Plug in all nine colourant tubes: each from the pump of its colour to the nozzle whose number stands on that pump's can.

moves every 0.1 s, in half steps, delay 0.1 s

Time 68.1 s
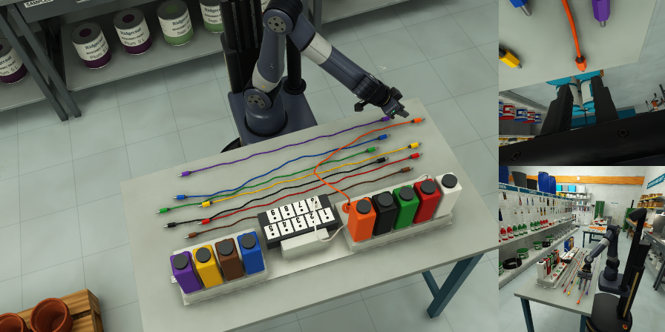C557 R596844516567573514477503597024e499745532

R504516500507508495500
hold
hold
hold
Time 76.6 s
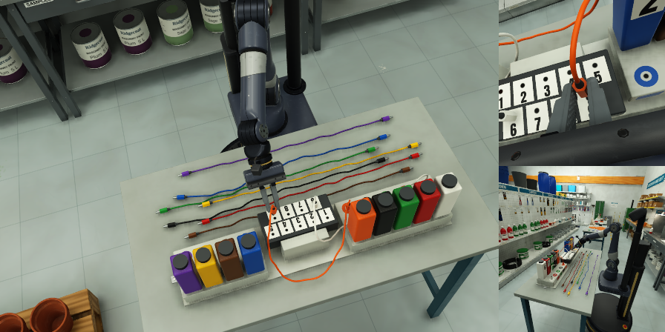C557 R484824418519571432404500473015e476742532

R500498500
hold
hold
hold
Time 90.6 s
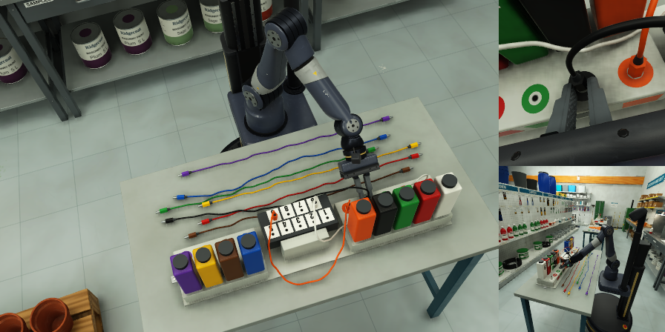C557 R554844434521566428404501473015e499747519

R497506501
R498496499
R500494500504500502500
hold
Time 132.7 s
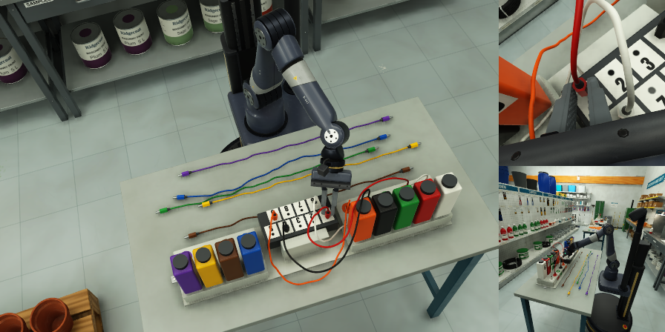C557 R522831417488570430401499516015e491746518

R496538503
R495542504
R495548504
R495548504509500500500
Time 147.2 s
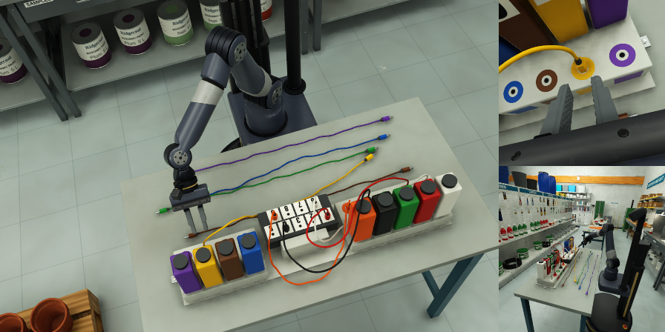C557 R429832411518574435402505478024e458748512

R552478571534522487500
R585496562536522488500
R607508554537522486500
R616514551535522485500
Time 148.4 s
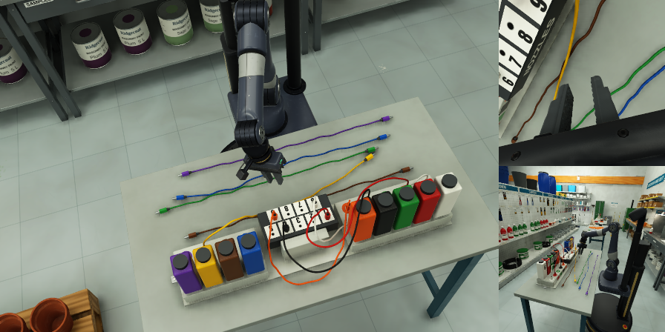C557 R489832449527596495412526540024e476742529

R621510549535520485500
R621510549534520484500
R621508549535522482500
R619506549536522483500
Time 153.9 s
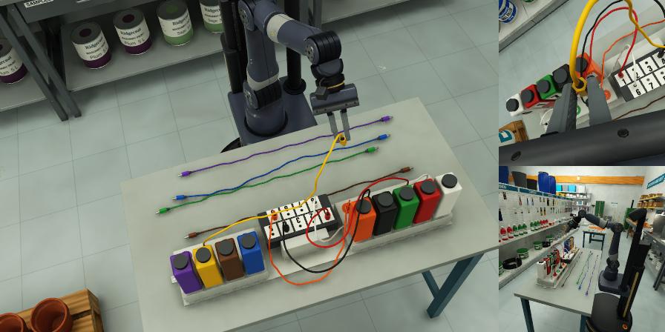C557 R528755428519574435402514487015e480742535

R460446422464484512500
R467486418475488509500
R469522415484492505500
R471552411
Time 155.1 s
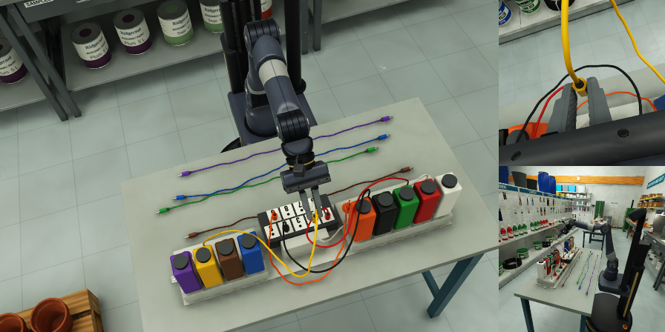C557 R510787391518574435404500473015e482746512

R468558576500500500500
R471550584494500499500
R475556580490500497500
R483572561492500498500
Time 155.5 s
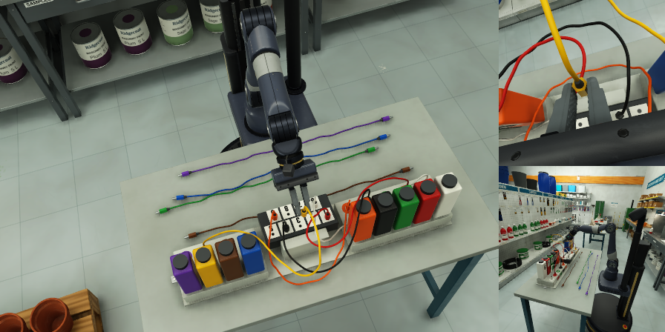C557 R504800404519574435404501473015e479743524

R489584537
R496582512
R500568496
R502546492
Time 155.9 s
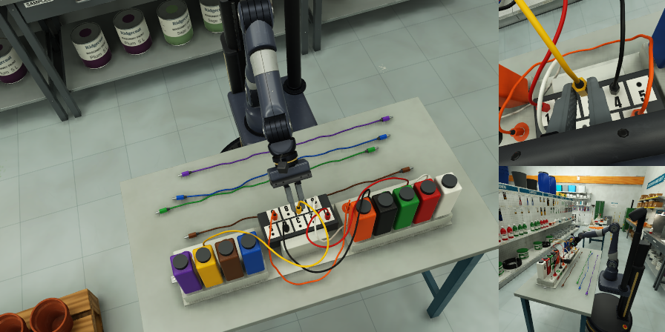C557 R501817413519571432404500473015e478742529

R502526492
hold
hold
hold
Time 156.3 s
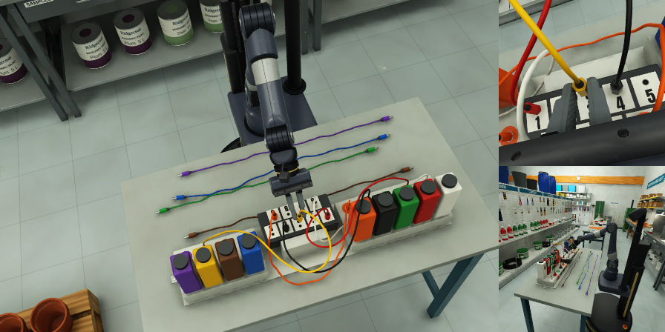C557 R502824411519571432404500473015e479743525

hold
R498500499
R500504500497500501500
R500514500
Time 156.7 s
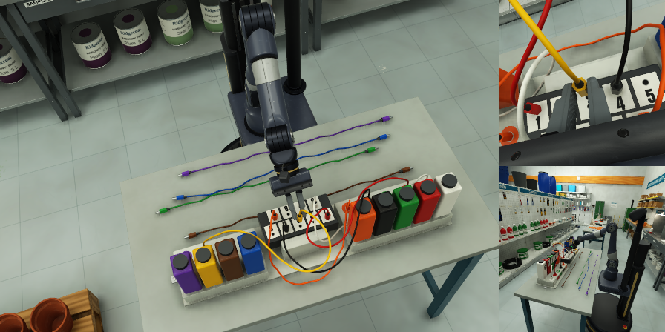C557 R502824411519571432404500473015e479743524

R502524501497500501500
R500528500496502500500
R500528500
R499528502499500502500
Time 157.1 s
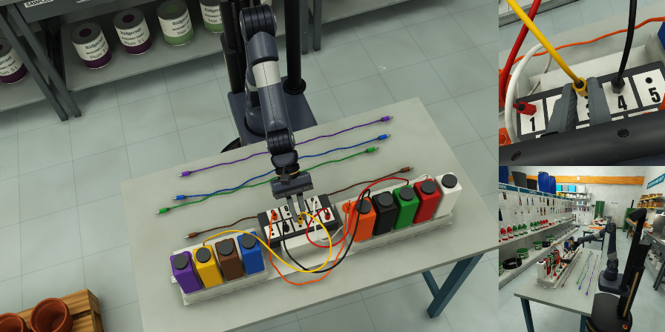C557 R502829411518569430403499474015e480743522

R499528502
R498530504
R498536504
R498544504
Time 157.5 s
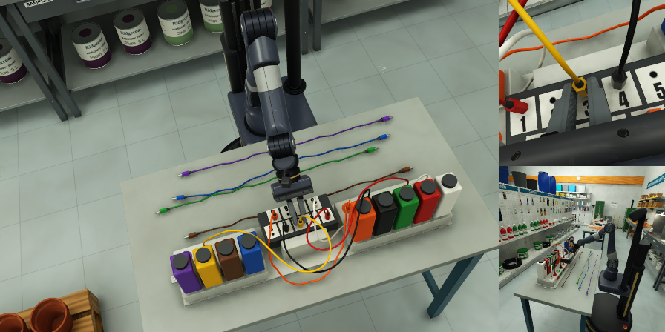C557 R502833411518568428404498474015e480744519

R498546504
R497542505
R498538504
R498528504
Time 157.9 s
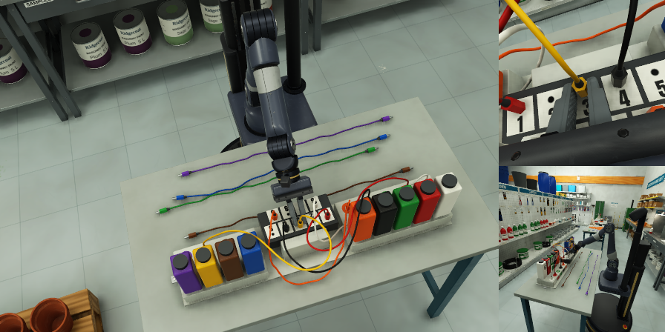C557 R502834411518565427403498474015e480744519

R499518502
R499506502
R498500499
hold
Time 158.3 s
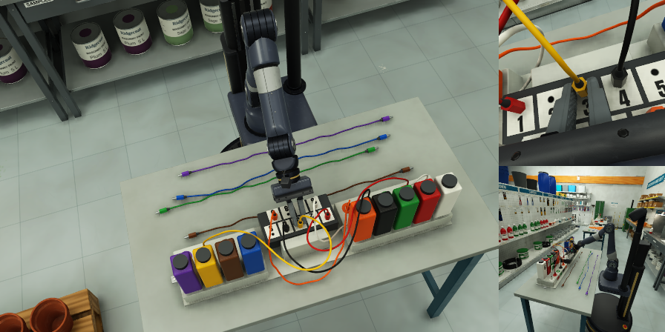C557 R502834411518568429403498474015e480744519

hold
R497500501500500500510
R497500501500500500509
hold
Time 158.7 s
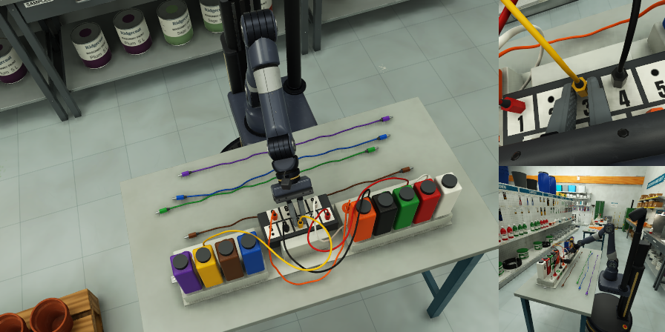C557 R502834411518569430404499474020e480744519

R500498500
hold
R499494506
R497486514
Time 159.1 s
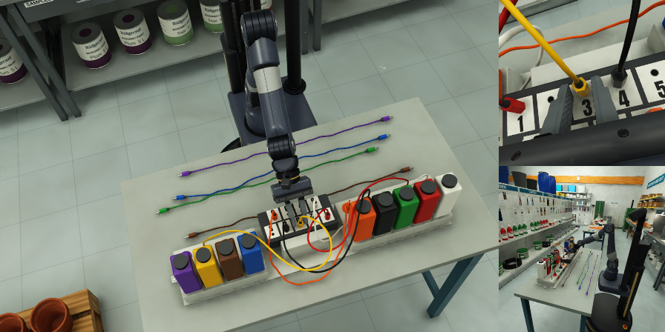C557 R502834411518569430404498474024e480744520

R491474529501498503500
R488466543504496505500
R484464559509490512500
R479466568515484519500
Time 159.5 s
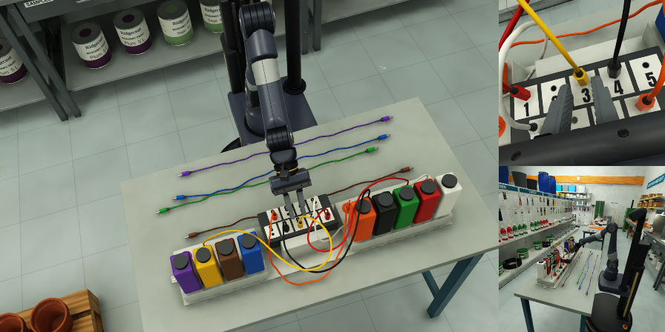C557 R501829417518570431404497472024e479742527

R469476570522480528500
R457486568525476534500
R441500555527474535500
R426510544527472538500
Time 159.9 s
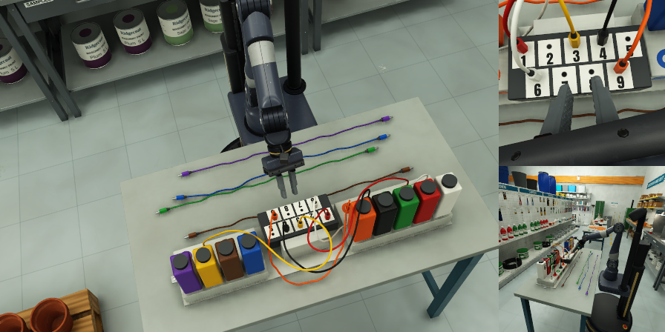C557 R493824433511584446413482455024e477741542

R414518533527472538500
R409522530527472538500
R405522528529472539500
R403522527529472539500
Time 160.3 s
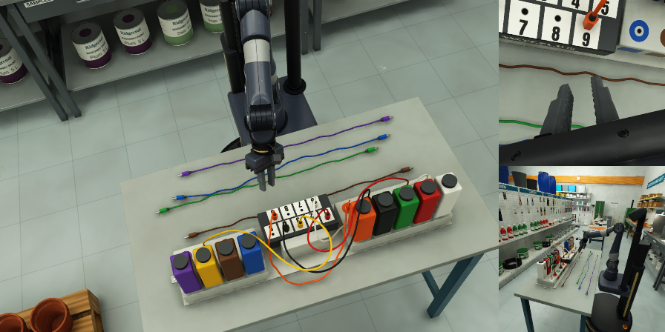C557 R477827440498593462429472436024e477741540

R404522526527472538500
R403520527527472538500
R403520527529472539500
R403518525528472540500
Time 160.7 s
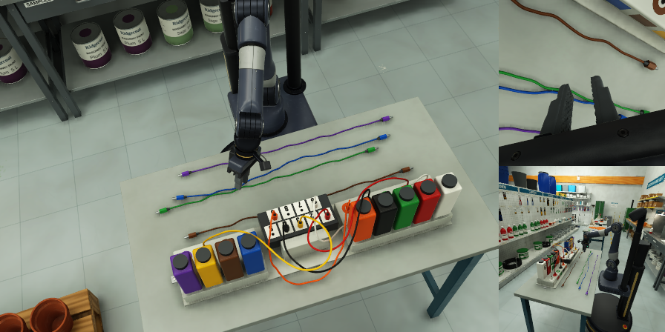C557 R454832447474595481456471415024e476742533

R404518523527472538500
R405518524527472538500
R411522522527470538500
R419526520526472537500
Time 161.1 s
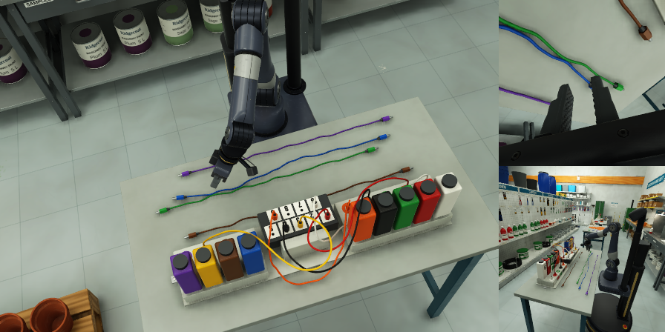C557 R433836452451587492482481404024e474742527

R433536514525474534500
R451542507522476530500
R470538502516482525500
R484528500510488515500
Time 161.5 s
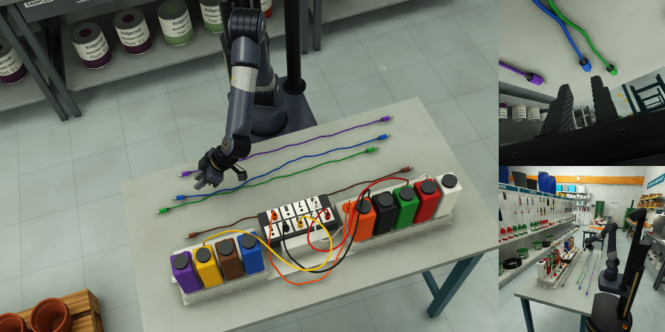C557 R420843455433574496502496400024e472745518

R494516499505494507500
hold
hold
hold
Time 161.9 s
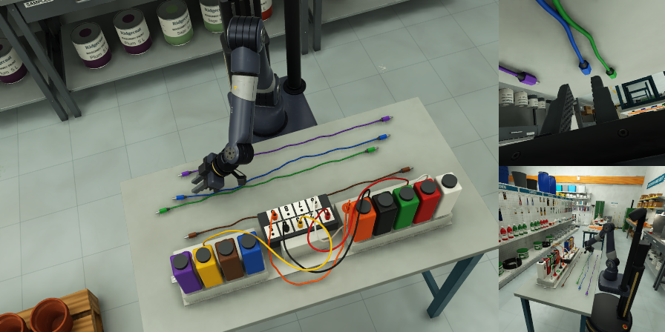C557 R419846454429571496506500400024e471745515

R491506500
R480512498
R468522496
R458528493
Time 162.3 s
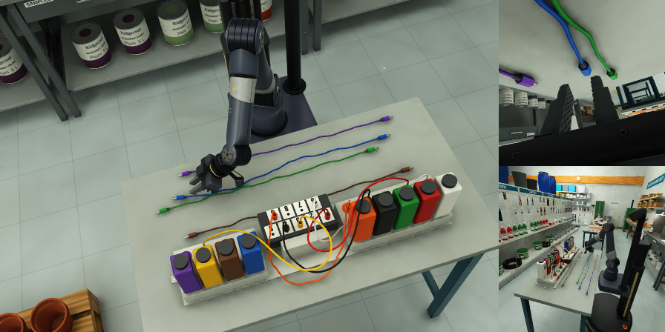C557 R415849454430571496506500400024e470746512

R457532495500498500500
R462530495
R472528496
R482524499
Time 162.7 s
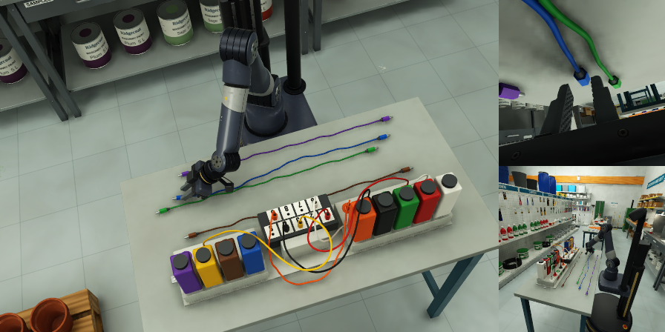C557 R407856453430571495507500400024e465749506

R490516501
R494510499
hold
R499500502
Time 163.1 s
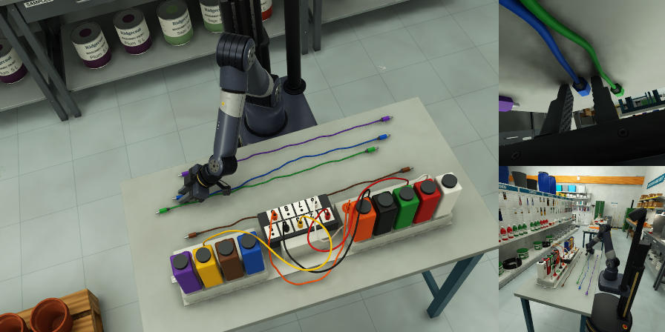C557 R405858452429571495507500400024e463750504

hold
hold
R500500500500500500476
hold
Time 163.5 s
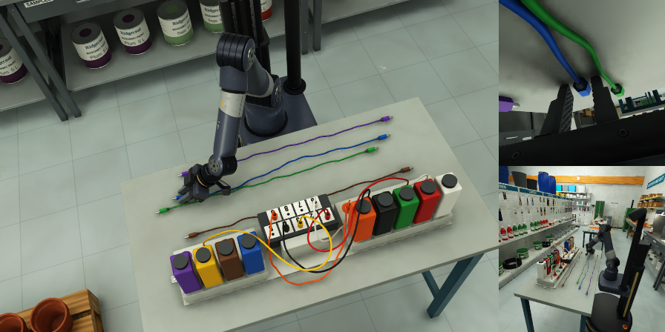C557 R405858453429571495507500400024e463750504

hold
hold
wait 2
R502490501
R505476503
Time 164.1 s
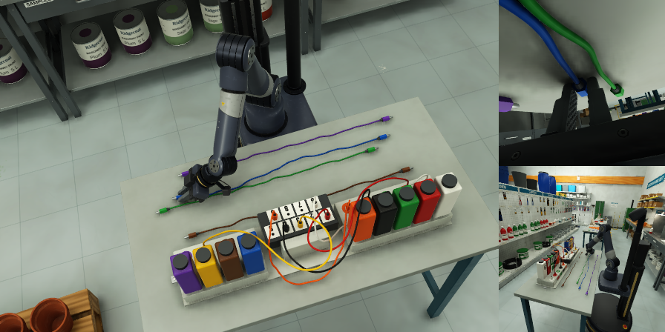C557 R405858453429571495507500400015e464750504

R512458499497502496500
R517444498493506492500
R524436493488514484500
R530436487483520477500
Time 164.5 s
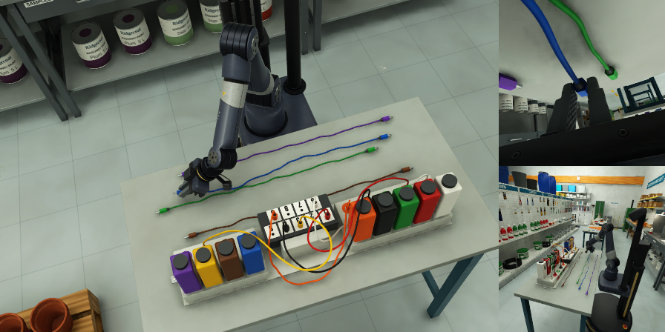C557 R409846452434575495501494400015e467746514

R534440484480524469500
R537442481476528464500
R540442481473528462500
R541440479473528462500
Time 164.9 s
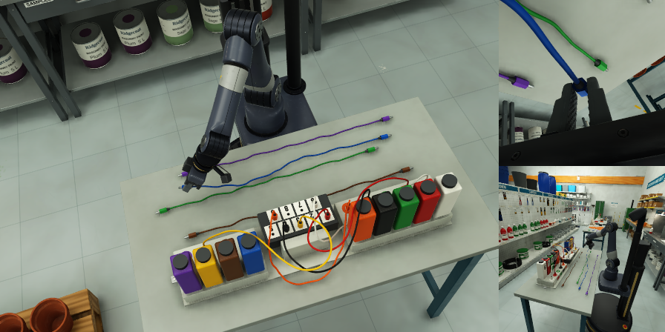C557 R417833448454588491479479404015e470743523

R541440479474530463500
R542444477474530463500
R544454474473528462500
R547462471473528462500
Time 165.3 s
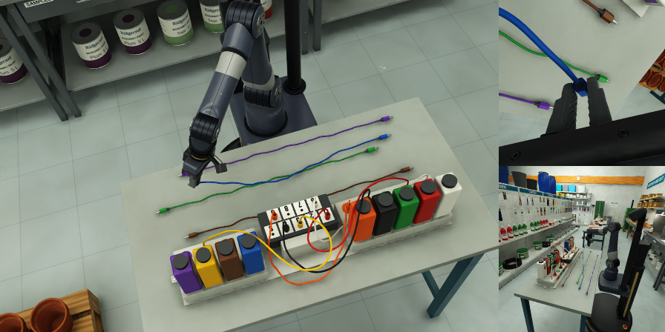C557 R427821443476595480452471417015e471742529

R557480467473528461500
R563496464473530461500
R567508461474530463500
R565512460474528463500
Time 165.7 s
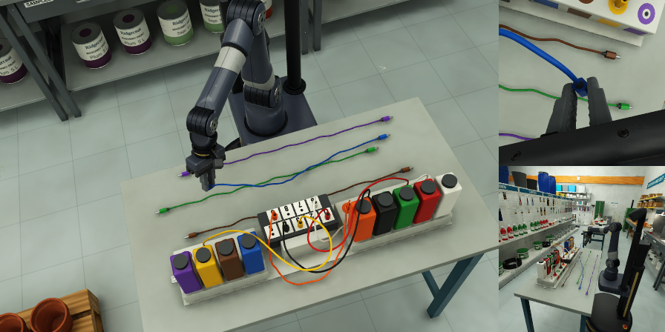C557 R440819435497593465428474436015e472742531

R565512460474528463500
R562512461473528465500
R555514457473526465500
R547518450473526465500
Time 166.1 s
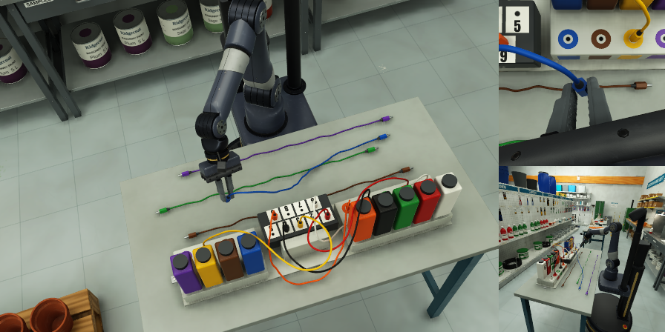C557 R452822427511585448412484455015e473742531

R535526444476524469500
R527532442480520473500
R520534442489512483500
R515532447493506492500
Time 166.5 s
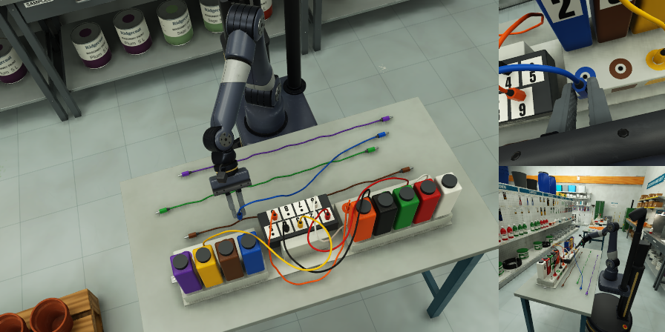C557 R460828413519572433404499472015e470744522

R510526460
R506516476498502499500
R503506490
hold
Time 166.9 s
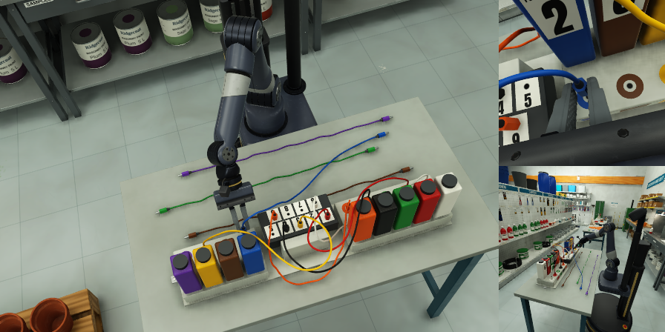C557 R461832407519570432403500474015e469745516

hold
R499500502
R499502502
R499512502
R499522502499498497500
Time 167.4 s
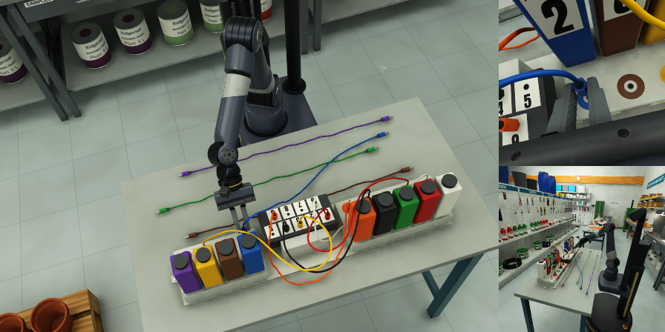C557 R462833407519570432403500474015e469746515

R500528500
R500530500
R501530503498500499500
R500528504
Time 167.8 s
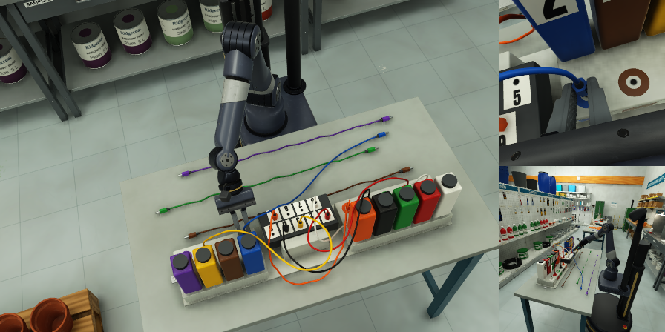C557 R462840407520570431404501473015e468747511

R500528504
R500536504
R500540504
R501548507
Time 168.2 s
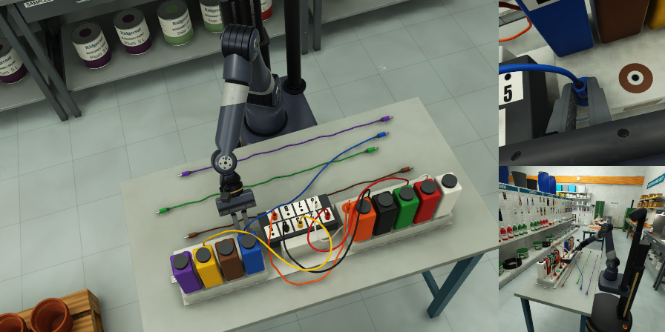C557 R462842407521567429404501473015e467747509

R501542507
R501542507
R502534505
R500522504
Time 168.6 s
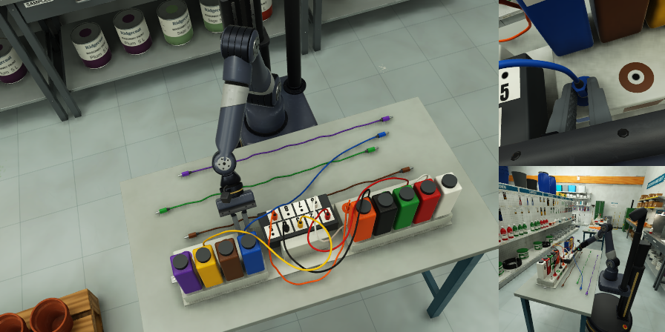C557 R461843407521566427404500473015e467748508

R501512503
R501502503
R499500502
hold
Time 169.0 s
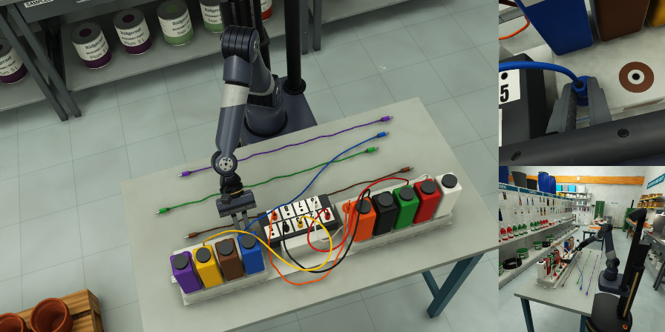C557 R462843407520569430404501473015e467748509

hold
R499500502502500501510
R499500502502500501509
hold
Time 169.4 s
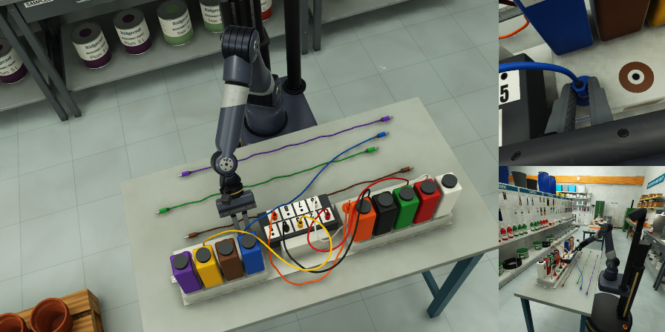C557 R461843407520569431404501473024e467748509

R499498502
hold
R498492508
R495482518
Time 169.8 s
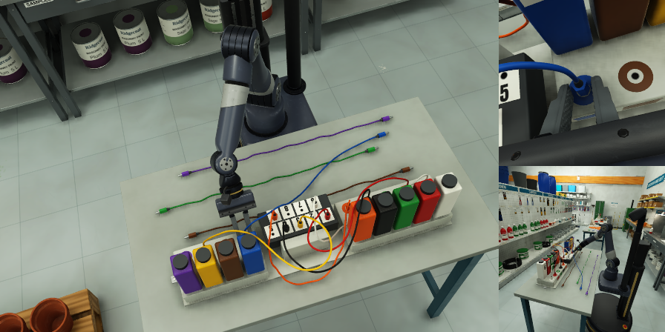C557 R461843407520569431404501473024e467748509

R490468535504502497500
R486454551507504495500
R485444569515510492500
R488442582525518488500
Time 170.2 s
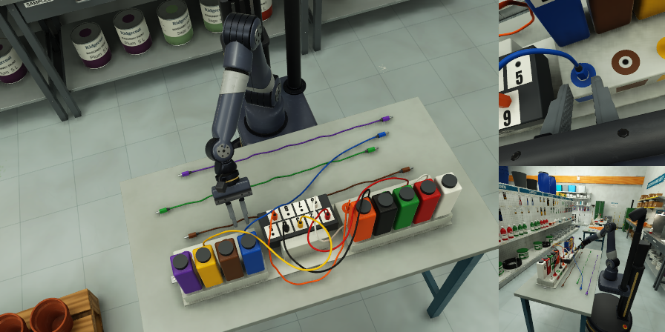C557 R459833418520573434403506477024e470744522

R508452586531524485500
R536470585535528482500
R570492581537528481500
R592506577538526480500
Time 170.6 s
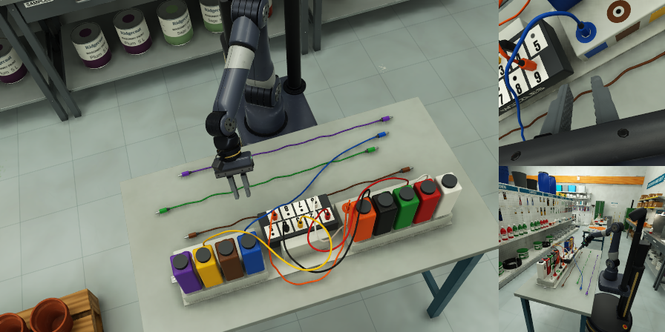C557 R463826434518583447402519496024e475741536

R606514573538526480500
R609514572537526481500
R610514573537526481500
R610514573537526481500
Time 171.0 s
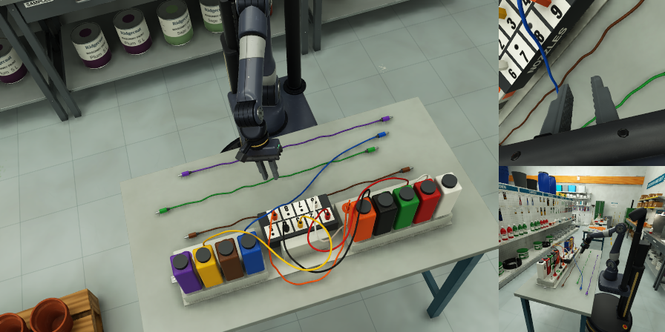C557 R488830453523593471408531526024e477741547

R612514574538528480500
R612512574538528480500
R612512574538526480500
R612512574536526479500
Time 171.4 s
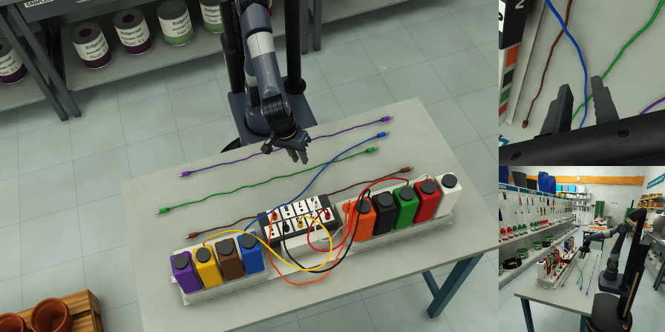C557 R509832467530595488419532550024e475741548

R615512573536526479500
R615510573539528478500
R617510574539528478500
R615508573536526479500
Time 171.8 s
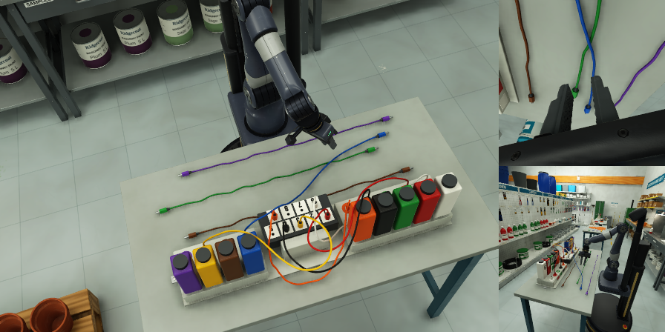C557 R533834482543590507436525573024e475741545

R613512572538528480500
R607516567538528480500
R590528556536526481500
R572540543531524480500
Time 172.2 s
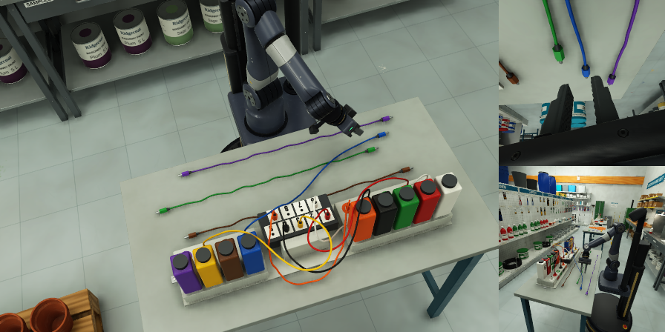C557 R558839499559578521457508590024e481741537

R546540525524518486500
R522532510514510491500
R509518505
R501506503502502496500
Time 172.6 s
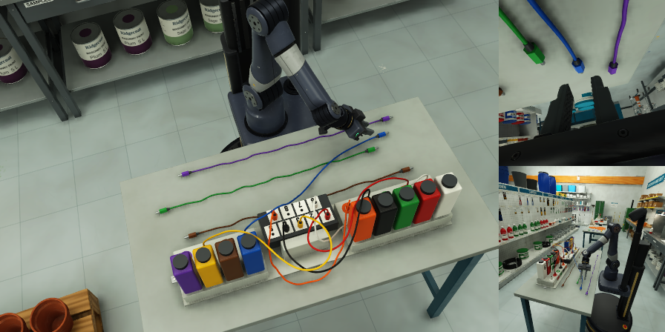C557 R565846502566571524466500594024e487743530

hold
R498500499500500500500
hold
R500498500
